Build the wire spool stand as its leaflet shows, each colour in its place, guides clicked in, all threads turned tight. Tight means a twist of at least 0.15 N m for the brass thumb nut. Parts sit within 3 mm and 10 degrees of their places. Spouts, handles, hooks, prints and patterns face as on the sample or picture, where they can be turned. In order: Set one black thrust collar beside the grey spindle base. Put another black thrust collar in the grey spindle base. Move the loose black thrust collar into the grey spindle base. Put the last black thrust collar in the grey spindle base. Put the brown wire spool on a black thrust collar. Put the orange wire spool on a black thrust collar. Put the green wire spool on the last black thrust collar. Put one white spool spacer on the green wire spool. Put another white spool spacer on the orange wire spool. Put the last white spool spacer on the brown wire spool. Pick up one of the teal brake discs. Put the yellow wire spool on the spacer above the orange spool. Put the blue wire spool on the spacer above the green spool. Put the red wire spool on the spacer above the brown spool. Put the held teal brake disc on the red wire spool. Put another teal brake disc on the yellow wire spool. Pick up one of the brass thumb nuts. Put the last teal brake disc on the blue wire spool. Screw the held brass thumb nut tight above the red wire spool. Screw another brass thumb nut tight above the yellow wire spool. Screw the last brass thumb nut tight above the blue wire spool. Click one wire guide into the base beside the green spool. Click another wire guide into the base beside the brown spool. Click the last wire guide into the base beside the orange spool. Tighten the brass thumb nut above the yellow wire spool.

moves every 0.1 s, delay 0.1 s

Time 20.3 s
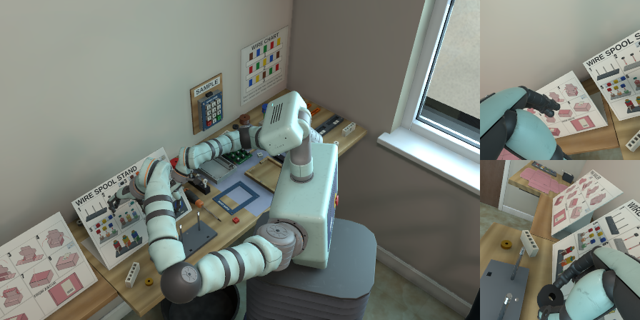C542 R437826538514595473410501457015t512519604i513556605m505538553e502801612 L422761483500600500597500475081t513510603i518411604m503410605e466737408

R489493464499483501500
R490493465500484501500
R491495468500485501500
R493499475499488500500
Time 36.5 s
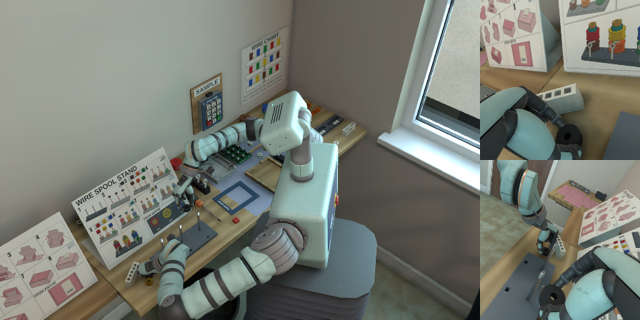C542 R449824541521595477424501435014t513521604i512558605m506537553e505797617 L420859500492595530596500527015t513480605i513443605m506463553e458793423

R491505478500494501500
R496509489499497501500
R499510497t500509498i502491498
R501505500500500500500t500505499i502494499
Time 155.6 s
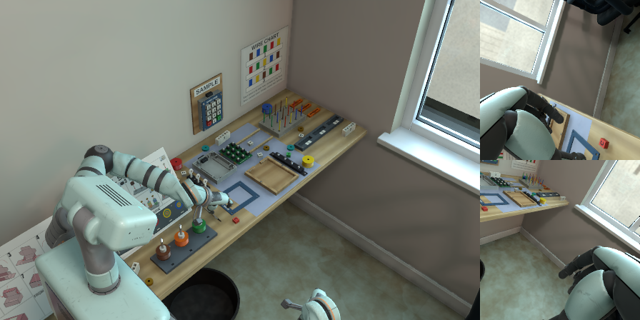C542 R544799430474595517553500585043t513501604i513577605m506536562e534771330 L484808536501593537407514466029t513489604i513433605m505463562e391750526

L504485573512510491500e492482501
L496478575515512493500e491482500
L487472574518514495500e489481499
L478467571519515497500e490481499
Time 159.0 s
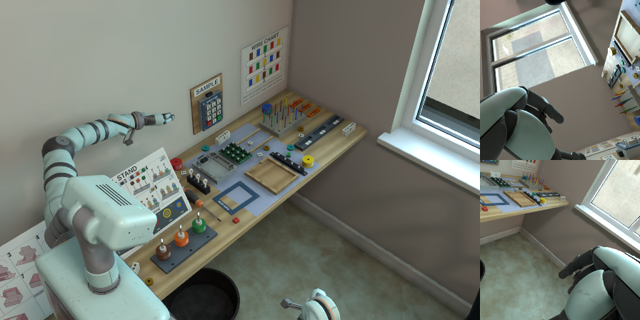C542 R544799430474595516553500585043t513501604i513577605m506536562e534772330 L425783617525539588404525516029t513489604i513433605m505463562e361744521

L466534488497491496500e480513490
L467534485496493498500
L468533482495494499500
L469533480494495500500
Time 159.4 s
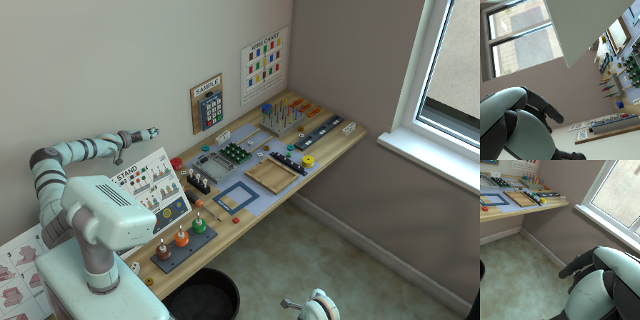C542 R543799430474595516553500585043t513501604i513577605m506536562e534772330 L410798611516543589405530502029t513489604i513433605m505463562e352748516

L470533479493496502500
L470532478492497503500
L471532476492497503500
L472532475492498504500
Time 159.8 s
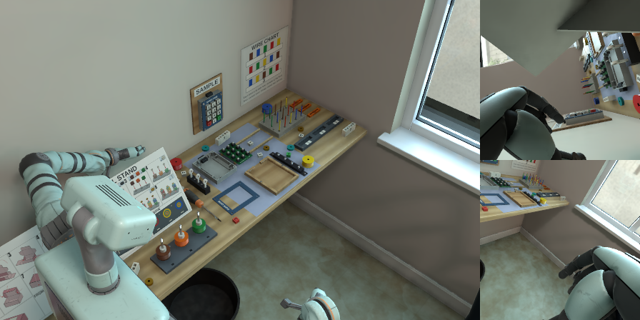C542 R543799430474595516553500585043t513501604i513577605m506536562e534772330 L396814602509553584404527493029t513489604i513433605m505463562e347749513

L474529476492498505500
L476527477492499505500
L478526478493499504500
L480524479493499504500
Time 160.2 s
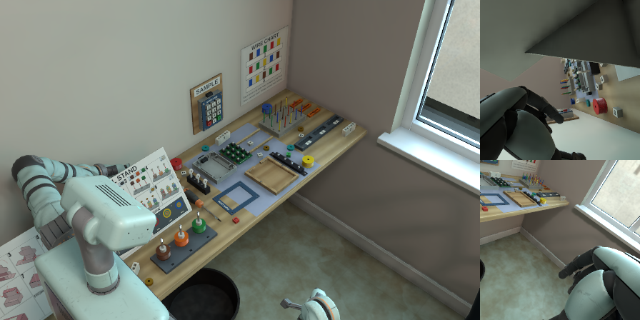C542 R543799430474595516553500585043t513501604i513577605m506536562e534772331 L385828592503563577403520488029t513489604i513433605m505463562e343749510

L482523480493500505500
L483521481494500505500
L484519482494500504500
L486517483494500503500
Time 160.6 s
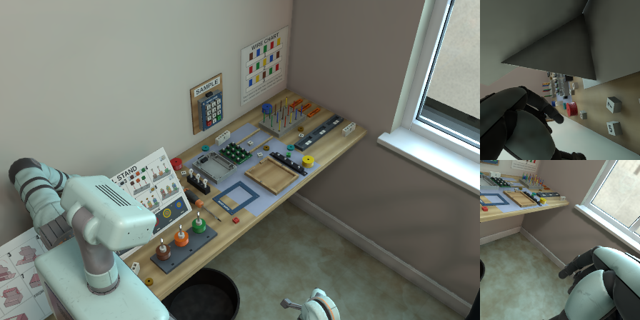C542 R544799430474595516553500585043t513501604i513577605m506536562e534772331 L377839583498571571402512486029t513489604i513433605m505463562e342750509

L487516484494500504500e501502501
L488515486495500504500
L489513487496500503500
L490513487496500503500
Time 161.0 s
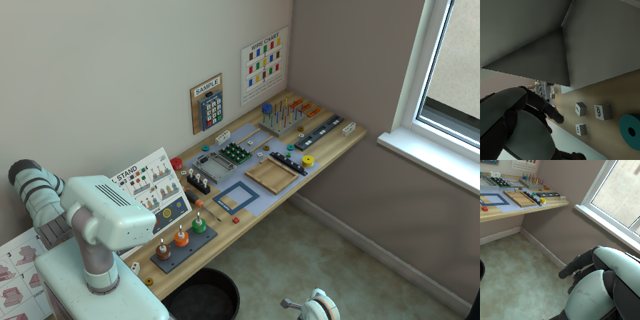C542 R544799430474595516553500585043t513501604i513577605m506536562e534772331 L371847576495576565401505485029t513489604i513433605m505463562e342752509

L491512488496500503500
L492511489496500502500
L494510492497500502500
L496508494
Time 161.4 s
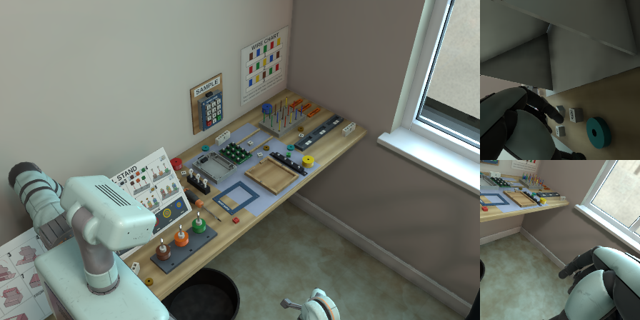C542 R544799430474595516553500585043t513501604i513577605m506536562e534772331 L367853572492579560401501485029t513489604i513433605m505463562e342754509

L497503497499500501500
L499500498
L500498499
hold
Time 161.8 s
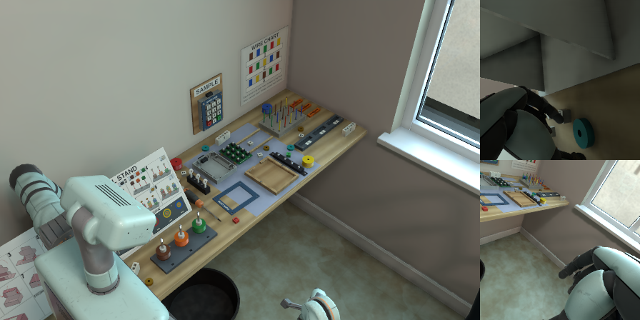C542 R544799430474595516553500585043t513501604i513577605m506536562e534772331 L366855571491580559401499485029t513489604i513433605m505463562e342755508

L500498499t500498500i500501500
L500499499500501500500t500499500
L500501498500502500500
L500504498501503500500
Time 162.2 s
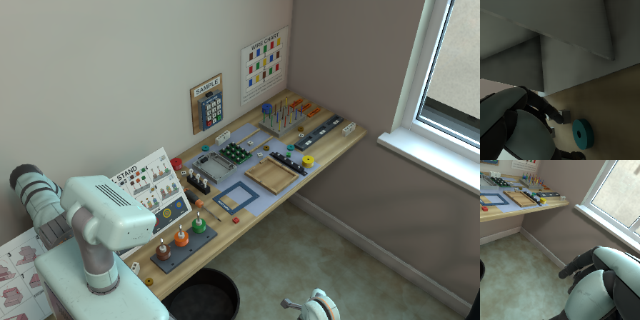C542 R544799430474595516553500585043t513501604i513577605m506536562e534772331 L366856571492580559401499487027t513488604i513433605m505463562e342755509

L500506499
L500506499500501500500
L499505499t500497500i500502500
L499502499t500495500i500505500
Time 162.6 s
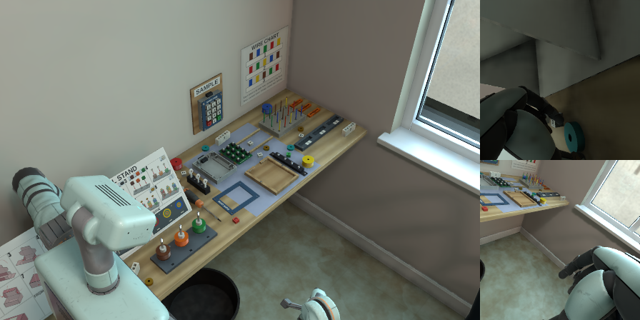C542 R544799430474595516553500585043t513501604i513577605m506536562e534772331 L366859571493580560401499489026t513487604i513434605m505463562e343759509

L500500499
L500499499t500496500i500504500
Lt500497500i500504500
Lt500497500i500504500
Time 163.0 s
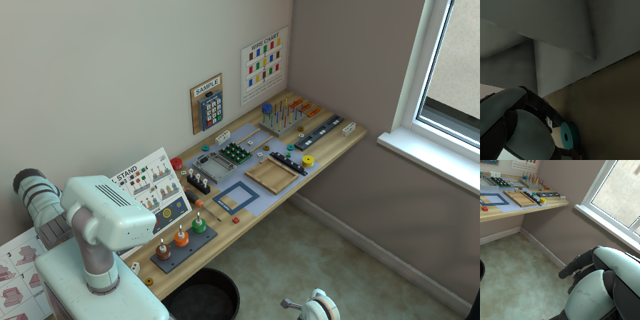C542 R544799430474595516553500585043t513501604i513577605m506536562e534772331 L366859571493580560401499489020t513483604i513438605m505463562e343759509

Lt500497500i500504500
Lt500498500i500502500
Lt501494499i501506499m500500498
L499498499t501490498i501510498m500500497
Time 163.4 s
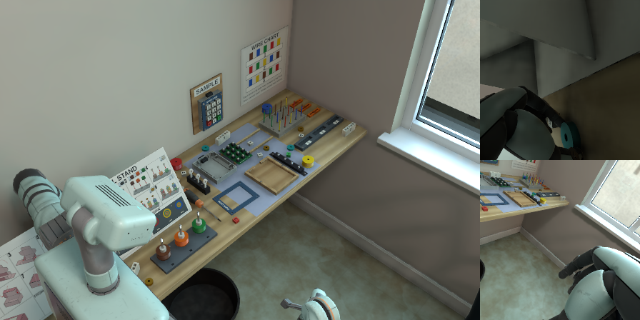C542 R544799430474595516553500585043t513501604i513577605m506536562e534772331 L366859571493580560401499489018t513482604i512439605m505463562e343759509

L500493499t501494499i501507499
L500488500t500497500i500503500m500500497
L502483502501500499500
L504479505502500498500m500500497
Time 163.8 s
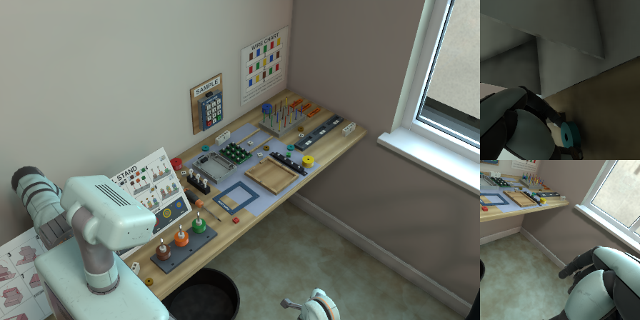C542 R543799430474595516553500585043t513501604i513577605m506536562e534772331 L367855571493580560401500489018t513482604i512440606m506463558e342756509

L508478508504499497500t500494499i501506499
L511478512505499496500
L513477515506500496500
L515476517507500495500
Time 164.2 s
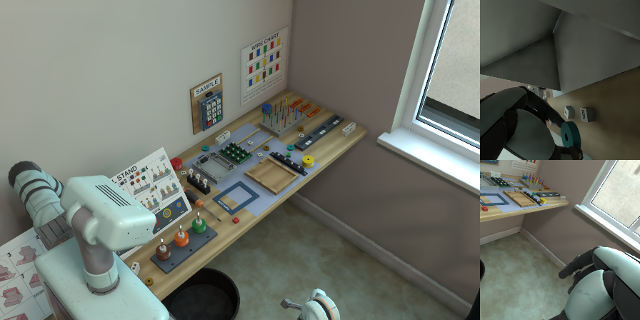C542 R544799430474595516553500585043t513501604i513577605m506536562e534772331 L372846577497575565401506488018t513482604i513440606m506463556e342751509

L516475518507500495500
L518473519507500495500
L521471520508500495500
L522469522509500494500
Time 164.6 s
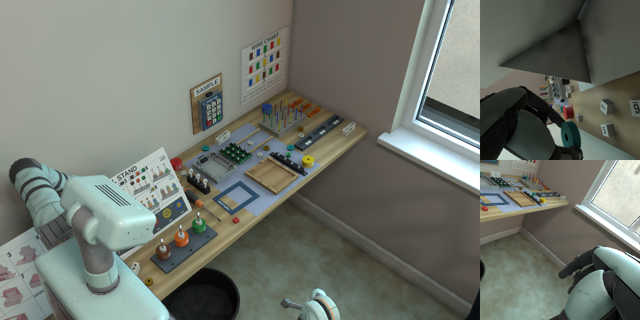C542 R543799430474595516553500585043t513501604i513577605m506536562e534772331 L380835586502568573402514489018t513482604i513440606m506463556e343749510

L524466524509500494500
L526465524509500494500e509497507
L527465524509501495500
L528464524509502495500
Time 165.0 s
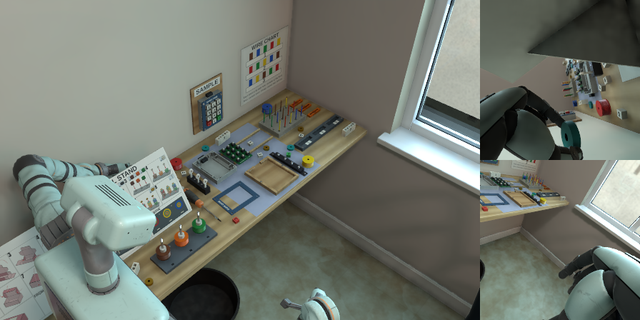C542 R543799430474595516553500585043t513501604i513577605m506536562e534772331 L392820598508557582403524492018t513482604i513440606m506463556e346748512

L529464522508502496500t500494499i500507499
L529463521508502497500
L530463520508503497500i501507499
L531463519507504498500i501506499
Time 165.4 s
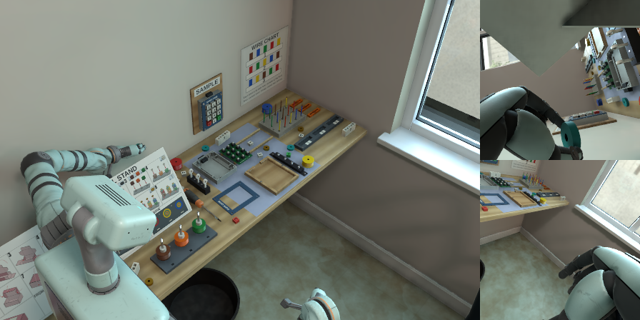C542 R543799430474595516553500585043t513501604i513577605m506536562e534772331 L405804608514546587405530499017t513482604i512440606m506463556e351749515

L532462517507505500500
L533462514506506501500
L534462511504508502500
L534461507503509504500
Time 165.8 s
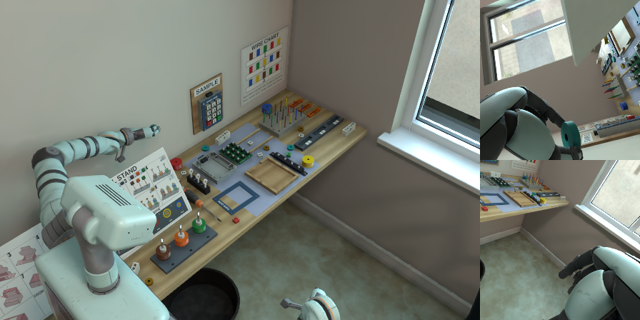C542 R544799430474595516553500585043t513501604i513577605m506536562e534772330 L420788616522539589405528511017t513482604i512440606m506463556e359746520

L534462502501511507500
L533465497499513509500
L529470492497513510500
L524474488496513511500
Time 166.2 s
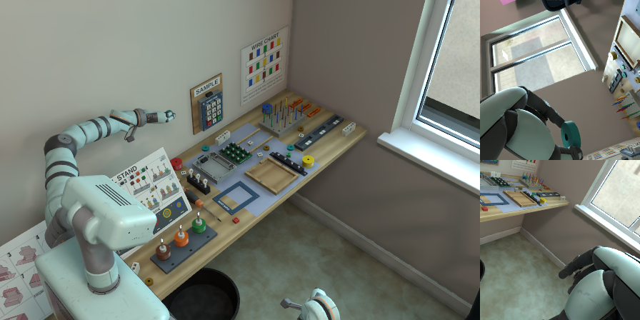C542 R544799430474595516553500585043t513501604i513577605m506536562e534772330 L435774615532544584405516528017t513482604i512440606m506463556e369736523

L518480487495512510500i501507498
L513486488495510508500t500493499i501508498m500500499
L508490491496506506500t500494499i501506499
L504493494497504504500
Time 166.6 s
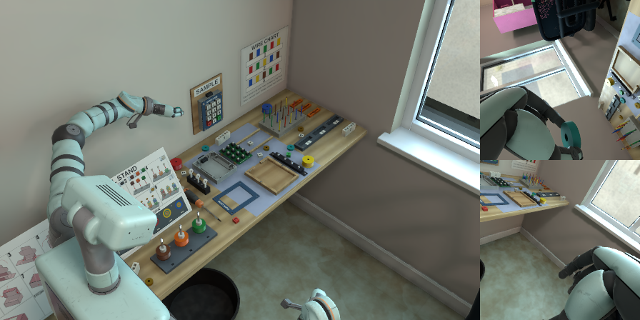C542 R544799430474595516553500585043t513501604i513577605m506536562e534772330 L441768610538554576409506541018t513482604i513441605m506463555e375729524

L502496496498502502500m500500501
hold
hold
hold
L500500498
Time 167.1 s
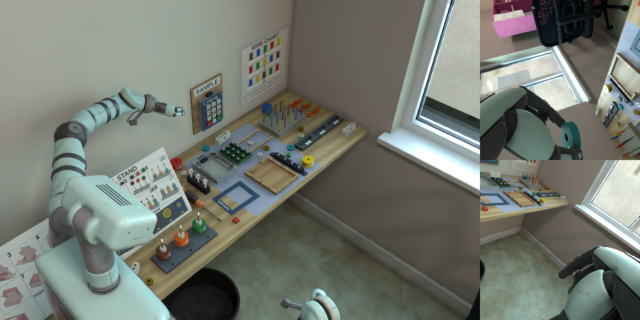C542 R544799430474595516553500585043t513501604i513577605m506536562e534772330 L442767610538556574410506542018t512482604i513440606m506463556e376728524

L504503496
L510509493499500501500
L516516489
L521521485498499501500
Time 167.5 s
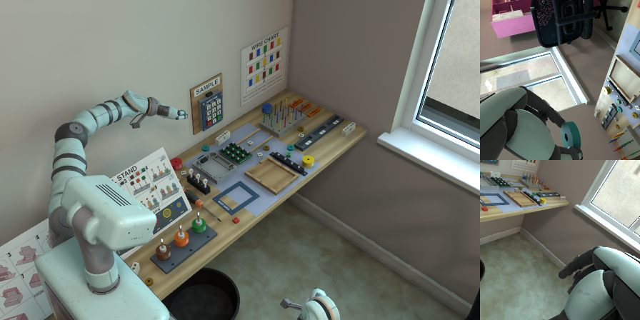C542 R544799430474595516553500585043t513501604i513577605m506536562e534772330 L446772607537557573409505542018t512482604i513440606m506463556e377729524

L524525480498498501500
L524528475497497502500
L523529471497495502500
L521528466496493502500
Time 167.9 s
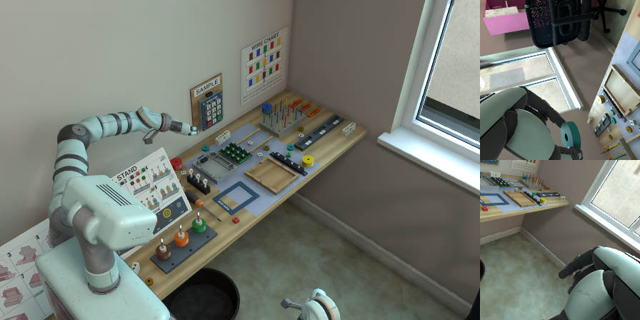C542 R544799430474595516553500585043t513501604i513577605m506536562e534772330 L457785597532561573407505537018t512482604i513440606m506463556e377731525

L515525465496492502500
L509518469497493502500t501493499i501507499
L504513474497494502500t501494499i501506499m500500499
L500510476497494501500e495500499
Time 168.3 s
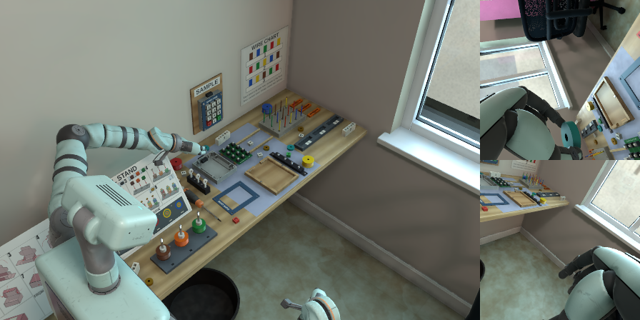C542 R544799430474595516553500585043t513501604i513577605m506536562e534772330 L462795584522565572404503526018t513482604i513440606m506463556e377730524

L498507478497494501500i500506499e488510499
Re500501501 L496505481497495501500e480527498
L495505482497497501500m500500501e479532497
L493502483498497501500e482526496
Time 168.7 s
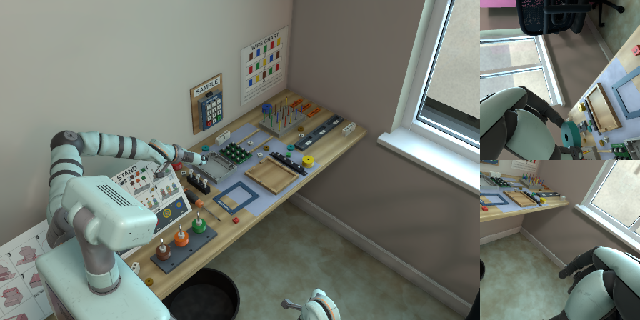C542 R544799430474595516553500585043t513501604i513577605m506536562e534772330 L460798575515569571402503519018t513482604i512440606m506463556e369739523

L492501481498496500500e483526495
L491499479498496500500e482527493
L488500476497496501500i501507499e481528491
L485498474497496501500t500494499i501506499e480526489
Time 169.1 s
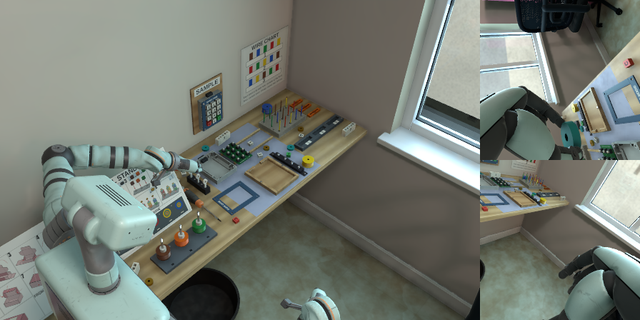C542 R544799430474595516553500585043t513501604i513577605m506536562e534772330 L456799566510572569401501513018t513482604i512440606m506463556e360750520

L481497472497496500500t500493499i501507499m500500499e478523487
L477495470497497500500t500492499i501508498e475520484
L475494469496498501500t500491498i501509498m500500498e474516483
L474493470496499501500t500490498i501510498e474510482
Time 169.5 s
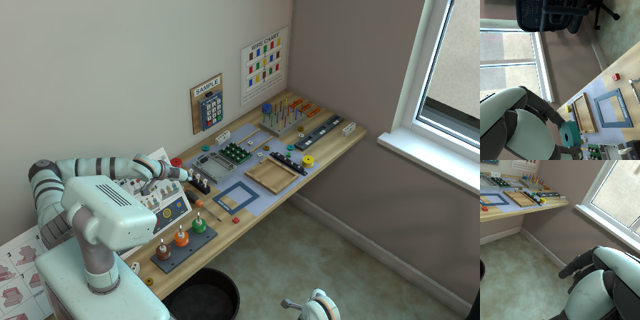C542 R544799430474595516553500585043t513501604i513577605m506536562e534772330 L446798553506576565400501508017t513482605i513441605m506463555e349758513

L476493472497500501500t500488497i501511497m500499498e477506483
L478492476498501501500t501488497e478504483
L480494479497502500500i502512497e481502484
L483495482t501489498m500500499e485501486
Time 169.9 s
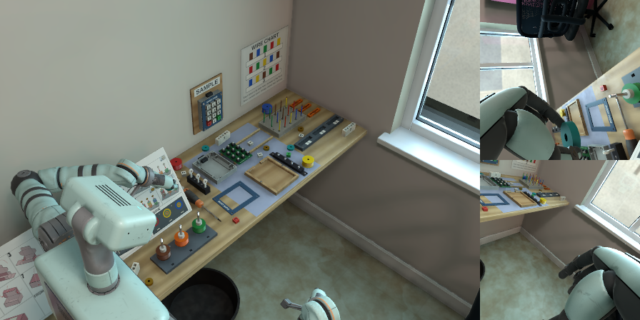C542 R544799430474595517553500585043t513501604i513577605m506536562e534772331 L436796542506578562400500510017t513481604i513441605m506462553e339760505

L486495485498501500500e488502488
L489495487e489504489
L491496490499501501500t501490498i501510498e492503492
L494497494t501494499i500507499
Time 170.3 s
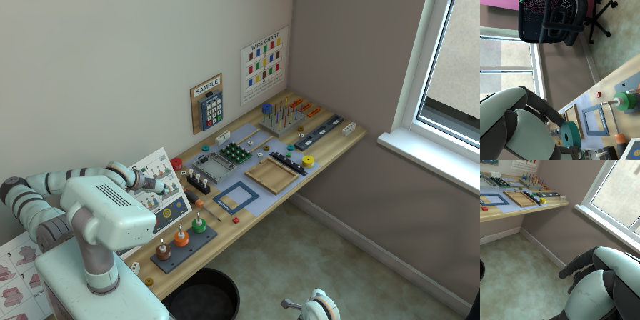C542 R544799430474595516553500585043t513501604i513577605m506536562e534772331 L431795536507580560401500511017t513481604i513441605m506462553e334761500

L497498497t501495499i500506499m500500502
hold
Lm500501502
Lt500494499m500501502
hold
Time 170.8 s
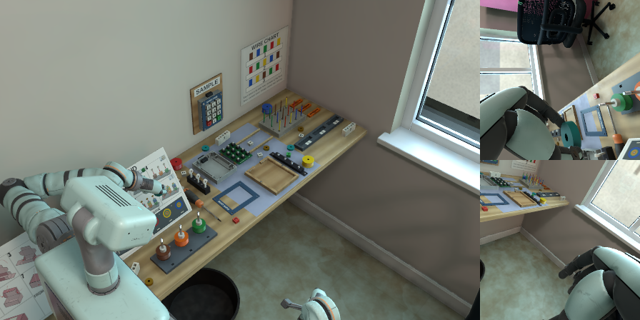C542 R544799430474595516553500585043t513501604i513577605m506536562e534772331 L431794535506580560401500511018t513482604i513440605m506463555e334761500

B501499501
B503497506
B506493514
B510489522
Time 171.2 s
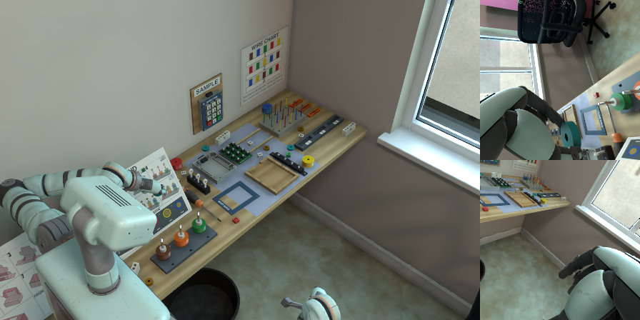C542 R544799432474595516551500586043t513501604i513577605m506536562e538772333 L429794535505580560400500509017t513482604i513440605m506463556e334761498

B514484529
B517481536
B520478543
L501499499 B524475550
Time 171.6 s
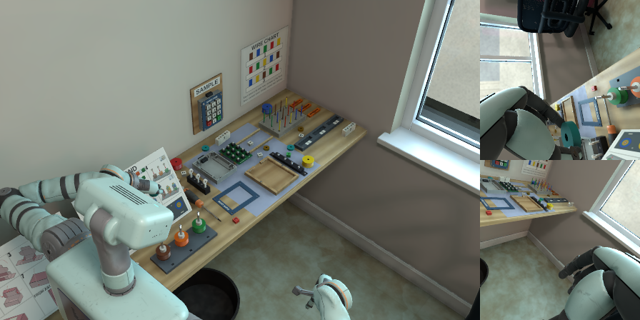C542 R552799444472595513542500591043t513501604i513577605m506536562e555772345 L426794534499580560400500498017t513482604i513440605m506463556e335761487

B527471556
B530469561
B532467566
B534465570
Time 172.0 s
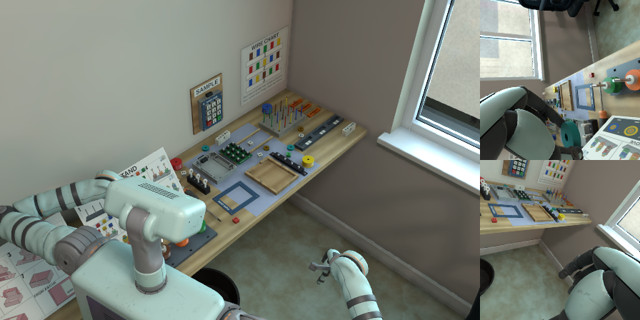C542 R560799467470595508524500597043t513501604i513577605m506536562e582772370 L420794532488580559402500480017t513482604i513440605m506463556e339761468

B536463573
B538462576
B539461579
B539460581
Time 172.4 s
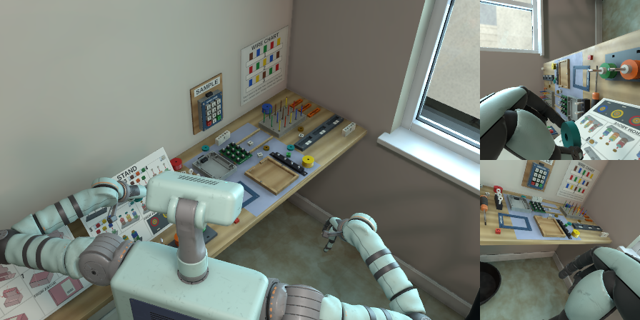C542 R564799497469595500500500600043t513501604i513577605m506536562e609772409 L413794528474580554410500457017t513482604i513440605m506463556e349761447

B540460581
B540460581
B540460581
B539460579
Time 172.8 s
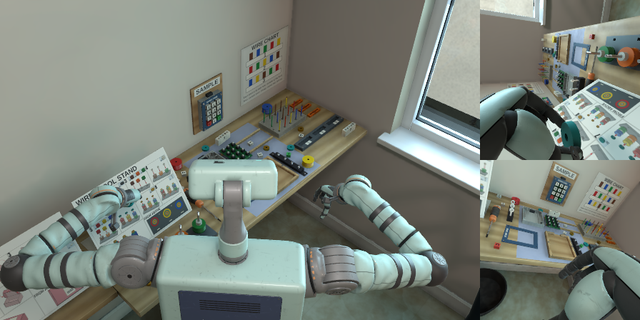C542 R561799530470595492475500597043t513501604i513577605m506536562e626772455 L407794521461580546423500436017t513482604i513440605m506463556e365761427

B538461577
Lt499494499 B536463574
B535465571
B532467566
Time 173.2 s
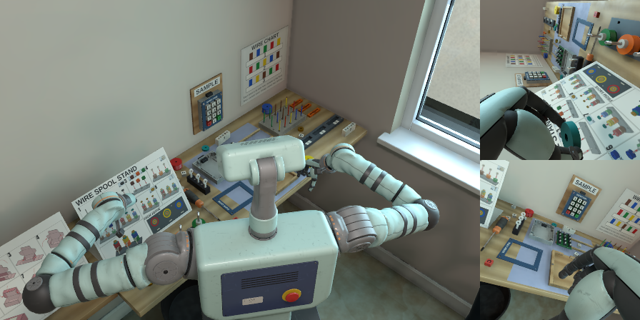C542 R551800559472595486454500589043t513501604i513577605m506536562e631772500 L403794515452580536440500420017t512482604i513440605m506463556e384761413

B530469561
B527472556
B524475550
B521478543
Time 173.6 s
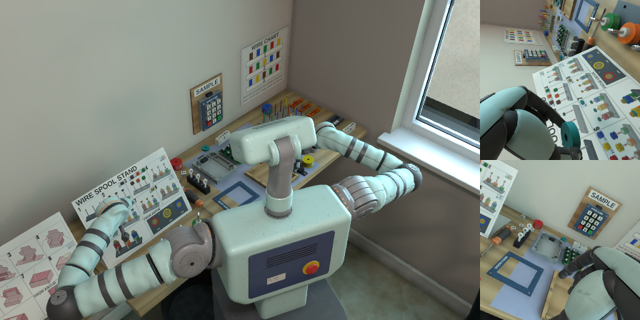C542 R539800579475595481439500579043t513501604i513577605m506536562e628772535 L401794509446580527455500411017t512482604i513440605m506463556e400761405

B517481536
B513485530
B510489523
B507492515
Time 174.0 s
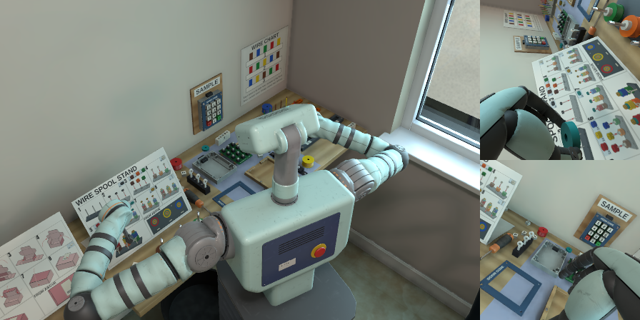C542 R531800588477595479432500573043t513501604i513577605m506536562e624772553 L400794506444580522464500407017t512482604i513440605m506463556e409761402

hold
hold
hold
hold
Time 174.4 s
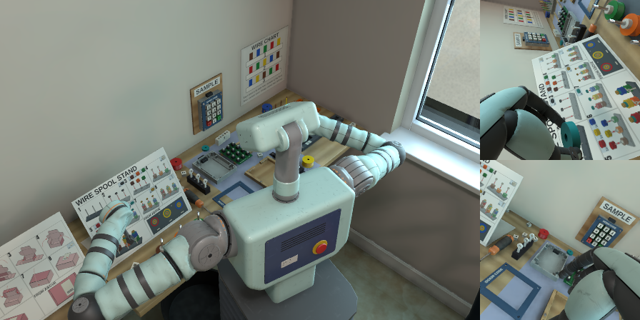C542 R530799589478595479431500572043t513501604i513577605m506536562e624772555 L400794505444580521465500406017t512482604i513440605m506463556e410761402

hold
hold
hold
hold
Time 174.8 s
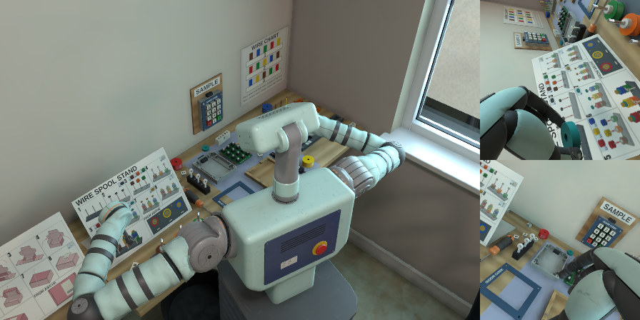C542 R530800589478595479431500572043t513501604i513577605m506536562e623772555 L400795505444580521465500406017t512482604i513440605m506463556e410761402

hold
hold
R500503499e503492503 L500503499e497492500
R500511500e506485507 L500511500e495485501
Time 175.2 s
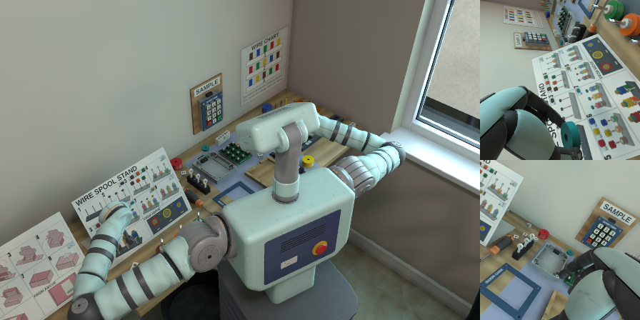C542 R529800589478595479431500572043t513501604i513577605m506536562e624770556 L400795505444580521465500406017t512482604i513440605m506463556e410760402

R501518500e506487508 L501517500e494487502
R501519500e505492508 L501518500e496494503
R501514499e503494506 L501515500e497498502
R501506499e502491504 L501507499e499497502
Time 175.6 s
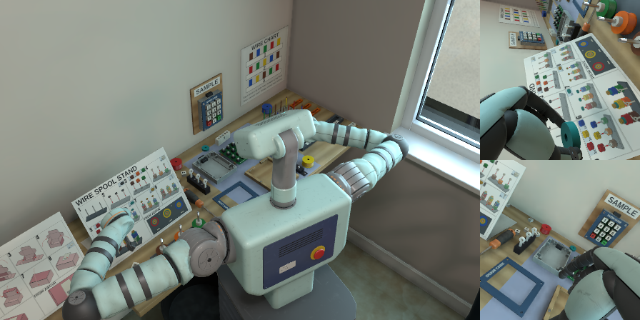C542 R529809589478595479431500572043t513501604i513577605m506536562e626766559 L399804506444580521465500406017t512482604i513440605m506463556e408757403

R501499498e501490502 Lt501494500e500495500
hold
hold
hold
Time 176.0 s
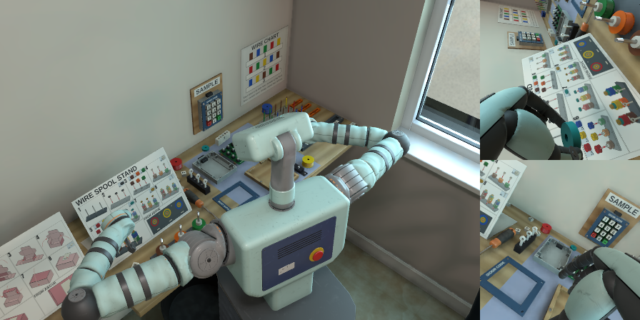C542 R530809588478595479431500572043t513501604i513577605m506536562e626764559 L400804505444580521465500406018t512482605i513440605m506463556e408756403

hold
R504502504500501500500
R508505509500503500500
R515511517500506500500
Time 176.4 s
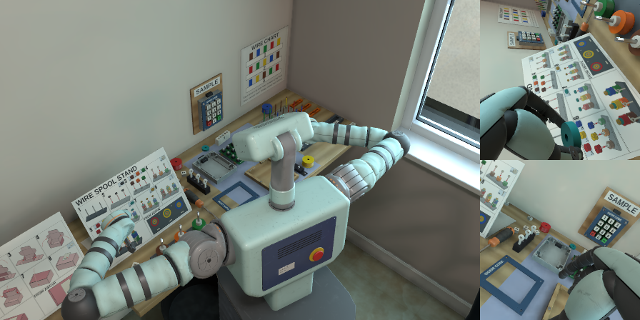C542 R531810591477595479432500574043t513501604i513577605m506536562e627764559 L400804505444580521465500406017t512482605i513440605m506463556e408756403

R522517525500509500500
R526521531500510500500
R529523535500511500500
R530524536501512500500
